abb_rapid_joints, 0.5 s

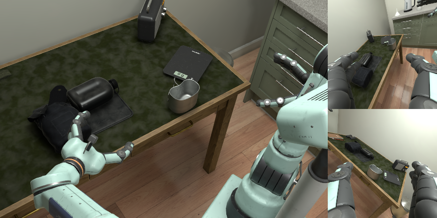R joints 88 -13 -23 138 18 124 -126, 220 -490 325, 98 13 -16, 18 -91 37, 152, tips 0 -92 177, 15 90 178, -15 90 178. L joints -13 3 -12 121 44 64 -57, 500 46 357, 24 -90 -38, -96 -16 -24, 128, tips 0 76 177, 15 -74 178, -15 -74 178. Torso joints 394. Camera 21 536 1265, 33 -56 -76, -82 -57 6
T_ROB_R: MoveAbsJ [88.0,-13.0,-23.4,138.0,18.5,124.4,-126.0], vmax, fine, tool0;
T_ROB_R: g_MoveTo 152.3;
T_ROB_R: Set_thumb [0.0,-91.7,176.7];
T_ROB_R: Set_index [15.2,90.1,178.2];
T_ROB_R: Set_middle [-15.2,90.1,178.2];
T_ROB_L: MoveAbsJ [-12.8,3.1,-11.7,121.5,43.8,64.1,-56.6], vmax, fine, tool0;
T_ROB_L: g_MoveTo 128.3;
T_ROB_L: Set_thumb [0.0,76.4,177.0];
T_ROB_L: Set_index [15.2,-74.4,178.4];
T_ROB_L: Set_middle [-15.2,-74.4,178.4];
Set_torso [394.2];

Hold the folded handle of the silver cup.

T_ROB_R: MoveAbsJ [88.0,-12.9,-23.4,138.0,18.5,124.5,-126.0], vmax, fine, tool0;
T_ROB_L: MoveAbsJ [-28.1,14.2,-6.5,110.8,22.2,49.4,-19.6], vmax, fine, tool0;
T_ROB_L: g_MoveTo 122.8;
T_ROB_L: Set_thumb [0.0,73.2,176.4];
T_ROB_L: Set_index [15.2,-70.4,177.6];
T_ROB_L: Set_middle [-15.2,-70.4,177.6];
